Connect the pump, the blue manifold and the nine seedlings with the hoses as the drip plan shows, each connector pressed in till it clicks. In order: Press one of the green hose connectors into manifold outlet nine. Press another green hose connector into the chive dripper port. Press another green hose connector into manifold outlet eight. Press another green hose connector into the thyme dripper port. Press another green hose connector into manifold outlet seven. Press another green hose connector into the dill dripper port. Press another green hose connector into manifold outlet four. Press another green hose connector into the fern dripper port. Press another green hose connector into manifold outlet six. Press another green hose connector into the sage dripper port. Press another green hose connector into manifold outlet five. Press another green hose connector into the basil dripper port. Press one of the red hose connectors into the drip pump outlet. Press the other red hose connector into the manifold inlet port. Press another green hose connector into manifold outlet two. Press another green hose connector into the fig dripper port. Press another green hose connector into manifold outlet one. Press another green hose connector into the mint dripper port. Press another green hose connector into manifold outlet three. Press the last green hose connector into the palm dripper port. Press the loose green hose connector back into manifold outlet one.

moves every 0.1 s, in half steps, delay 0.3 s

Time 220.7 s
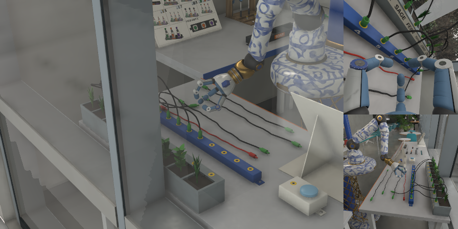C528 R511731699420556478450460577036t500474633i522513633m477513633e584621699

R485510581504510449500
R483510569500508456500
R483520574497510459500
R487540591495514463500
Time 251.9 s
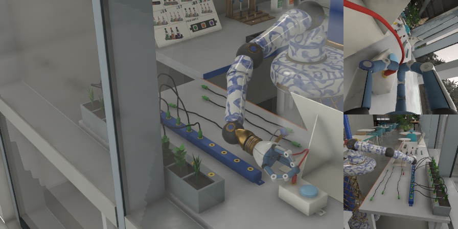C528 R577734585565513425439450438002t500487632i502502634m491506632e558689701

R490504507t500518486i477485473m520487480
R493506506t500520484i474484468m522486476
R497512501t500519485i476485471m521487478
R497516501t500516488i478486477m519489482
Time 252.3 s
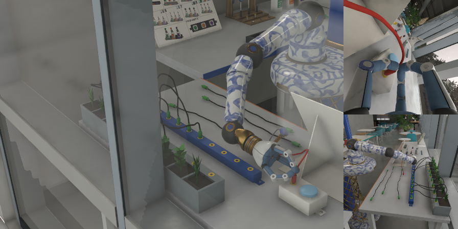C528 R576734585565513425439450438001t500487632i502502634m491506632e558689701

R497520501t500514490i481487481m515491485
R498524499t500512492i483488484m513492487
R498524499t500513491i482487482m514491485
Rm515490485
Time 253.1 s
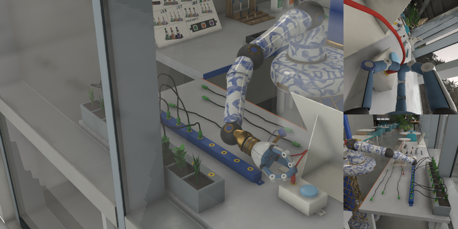C528 R576735586565513425439450438000t500489632i502504633m493506633e559690701

R501520498t500515488i479484477m518488481
R501508498i478484476m518487480
R501498498t500516487i478484475m519487479
R502496496i477484475
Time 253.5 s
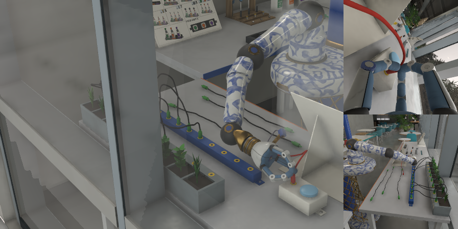C528 R576735586565513425439450438000t500490632i502504633m493506633e559690701

R502500496
R503514497t500514489i480485479m517489482
R501524498t500512491i483487483m514490486
R500524500t500510492i485488485m512491488
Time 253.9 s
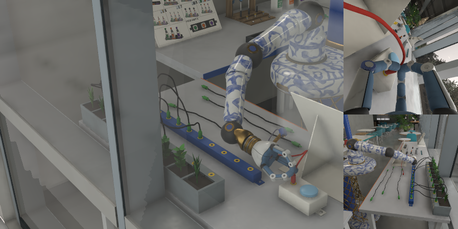C528 R576734585565514425439450438000t500490632i501504633m493506633e558689701

R500518500t500511492i484488484m512491487
Ri483487484m513490487
Rt500512491i483487483m514490486
Ri482486482m514490485
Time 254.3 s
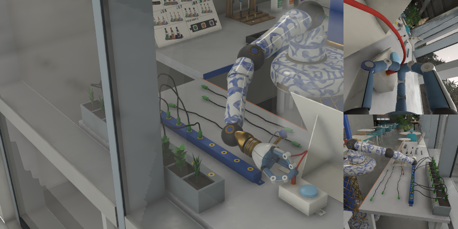C528 R576736585565513425439450438000t500490632i501504633m493506633e559691700

Rt500513490i482486481m515489484
hold
R500504500t500508493i489490487m510492489
R500496500t500504497i498496494m504495495
R500492500t500495500i511503499m494501499
R499490502t500488501i518507499m488504500
Rt500482501i525510499m485506501
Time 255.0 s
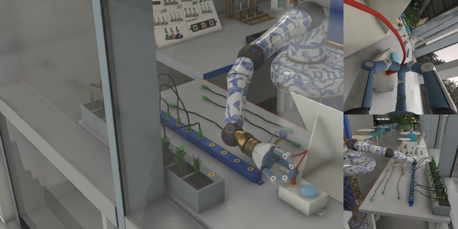C528 R576736585565513425439450438000t500490632i501504633m493506633e559690701

Ri523509499m489506501
R500500500t500494499i509504500
Rt500501500i500500501
hold
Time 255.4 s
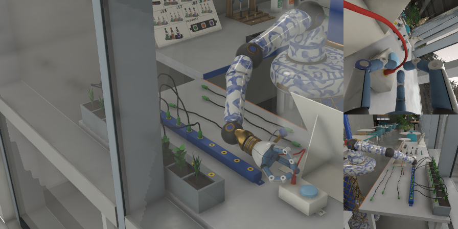C528 R576735585565514425439450438016t500482633i512508632m486508632e558689701

Ri496499501
hold
R494496508
R484492519
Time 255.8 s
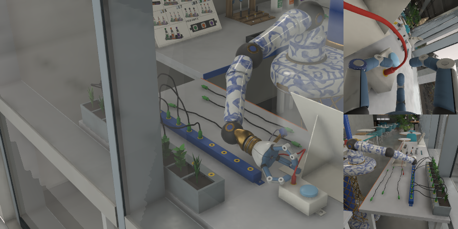C528 R576734585565514425439450438037t500474633i524513632m478512633e558689701

R469488534
R459486545
R449484558
R446480563500500500500
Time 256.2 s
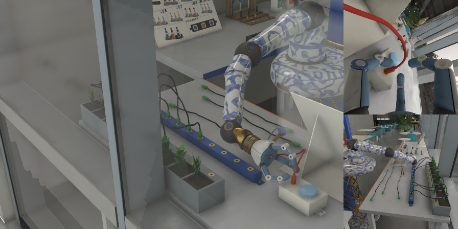C528 R575734587565514425439450438035t500474633i522513633m478512633e556688703

R459436550
R479390532501500503500
R483380536508502510500
R478406556518506517500
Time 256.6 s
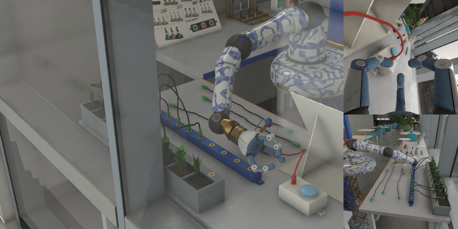C528 R565731598564514425439450439035t500474633i522513633m478513633e549683713

R470468583538508527500
R467526604559512534500
R465554614569516536500
R463558619572518535500
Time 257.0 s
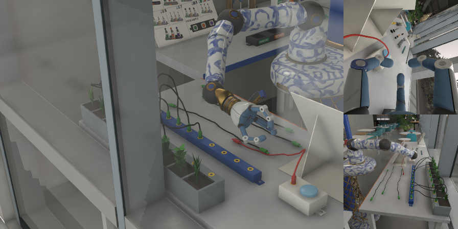C528 R560710607561522424440450437035t500474633i522513633m478513633e543661725

R464554622572518535500
R464552620573520534500
R467552619573522532500
R466556616571522528500
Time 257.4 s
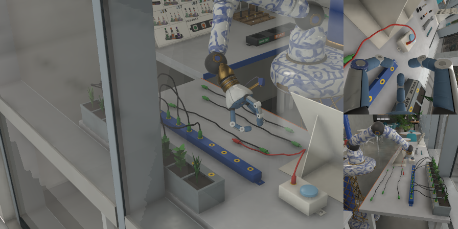C528 R553719630543566438442467425035t500474633i522513633m478513633e551631731

R468564607554520521500
R472572593536518512500
R483568565519512507500
R492552532
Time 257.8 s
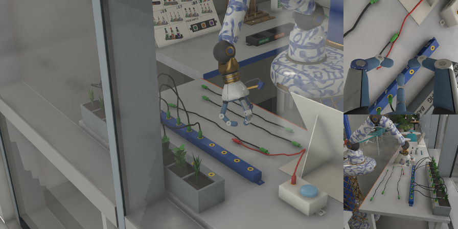C528 R546732656519594473435492424035t500474633i522513633m478513633e568616721

R499530511
R499512502
hold
R500500500
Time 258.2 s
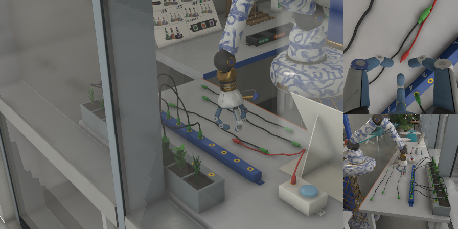C528 R542744670513598487429500430035t500474633i522513633m478513633e567619717

hold
hold
R507510481500506500500
R512520459499512502500t500502499i496498498m504498498
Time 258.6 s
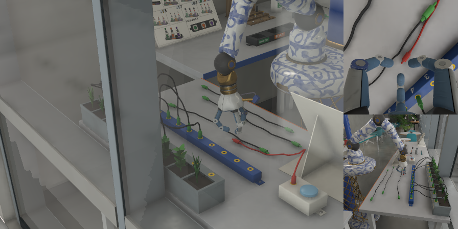C528 R542746670512598488429500430035t500474633i522513633m478513633e567620716

R516526450499514502500t500502500i498499500m502499500
R515526454497512501500t500501499i497498499m503498499
R509528471498508499500t500505498i494496497m507496497
R505530489t500503500i498499500m502499500
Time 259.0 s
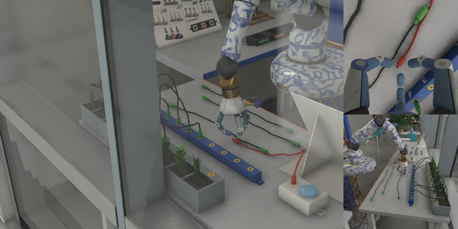C528 R543748666511599487426500433034t500475633i522513632m478512632e568622713

R501526498t500502499i498499499m502499499
R502520501t500500501i501500502m499500502
R499512502t500503501i498498502m503499502
R501508503m501499503
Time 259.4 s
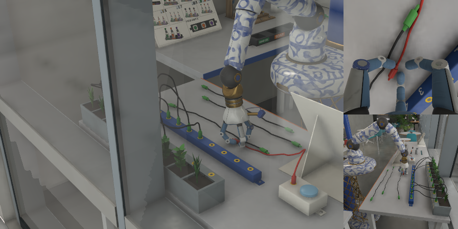C528 R545754660511598486422500437023t500479631i517510630m484509630e568627708

R504508502t500504501i496498500m501499503
R505508503t500504501i495498500m501499503
Rt500504501i495498500m501498503
R504508502t500501501i496498500m501498503
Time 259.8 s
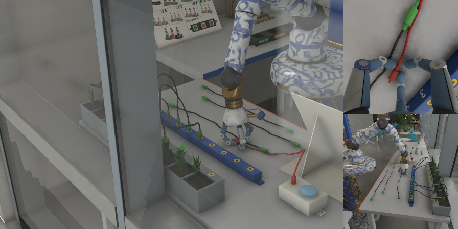C528 R545756660510598486422499437019t500481632i516509633m487508630e567628707

R504508502t500498501i496497500m497500503
Ri496497500m496501502
Ri496497500
R505508503t500498501i495497500
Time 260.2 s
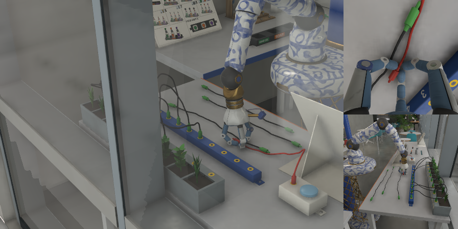C528 R545756661510598486422499437011t500484632i511506633m490507631e567628707

Ri496498500
Ri496498500
Ri496498500
Ri496498500
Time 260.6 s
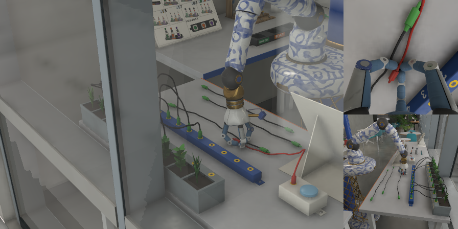C528 R546756661510598486422499437009t500483632i506503632m489508630e567628707

Rt500501501i499500500m498499502
Rt500505498i496497496m503497499
Rt500508496i492495492m507494496
Rt500509495i489493490m509493494
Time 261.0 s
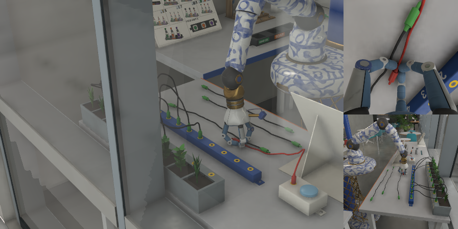C528 R546756661510598486422499437007t500483632i502502632m489508630e567628707

R500504500
R500500500t500508496
R500496500
R500490500t500509496
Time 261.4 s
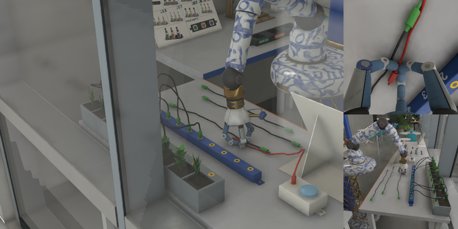C528 R546757661510598486422499437003t500485631i502502631m491507629e567628707

R500482500t500508497i490494492m507495496
R500474500t500506497i492495494m504496497
R501466498500502500500t500506497m505495497
R500458491500506500500i491494493
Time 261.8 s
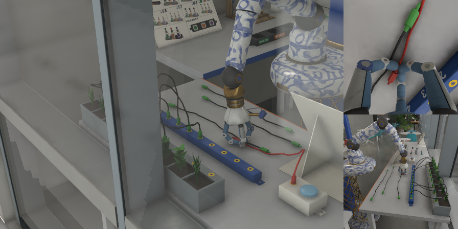C528 R546755661511598486422499437003t500486631i502502631m491507630e567627708

R501444470497528501500
R501432445495554502500
R502436433482566509500t500508496i490493492m507494495
R504448429465570519500t500509495i489492490m508494494
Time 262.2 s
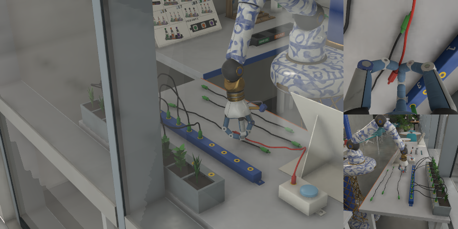C528 R546749660510598485421499439003t500486632i502502632m491507630e570623709

R504460429451566526500i487492489m509493493
R504470429443562524500t500510494
R503478431436556519500
R502482433430552514500e418544526
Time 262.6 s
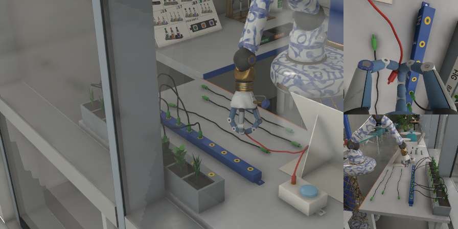C528 R546735645491594467402485484002t500486632i502502633m491507631e581614708

R502482428423544513500i487491488m510493492
R505488423417534512500
R503498422416522519500
R501508426420510529500
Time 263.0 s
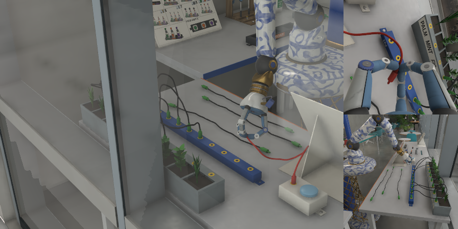C528 R546730630462570439408478532002t500486632i502502633m491507631e575616712

R506522443441504528500
R506532463466500517500
R503524484485498509500
hold
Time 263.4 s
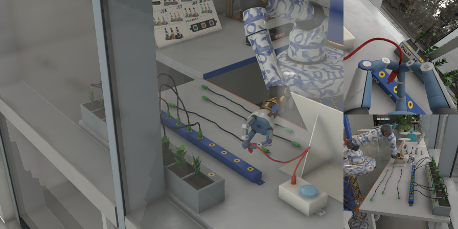C528 R545729614445524420417489554002t500486632i501502633m491506631e561641705

Rt500508496i490493491m507494494
R500500500t500507496i491493492m507495495
hold
hold
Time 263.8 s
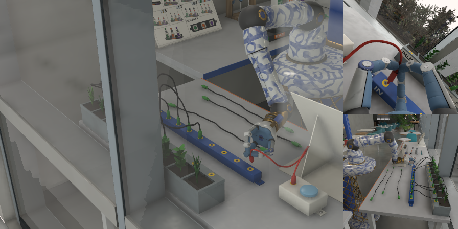C528 R546732611444513418417490555002t500486632i501502633m491507631e560654699

hold
hold
R500510491508504502500
R500520485516506503500
R498520486514504502500t500508496i490493491m507494494
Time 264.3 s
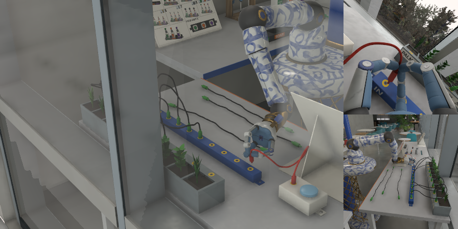C528 R546733611444513418417490555002t500486632i501502633m491507632e560655699

R494516495t500509495i489492490m508494493
R492514498t500508496i490493491m507494494
R493512497t500507496m507495495
R493510497
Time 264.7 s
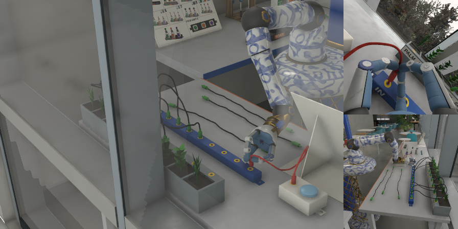C528 R545736608442519421419484556002t500486632i501502633m491507632e562655697

R494510499499500497500
R499506506498500495500t500508496m507494494
R503504512495500491500t500509495i489492489m509493493
R509504519492500488500t500510494i487491488m510492492
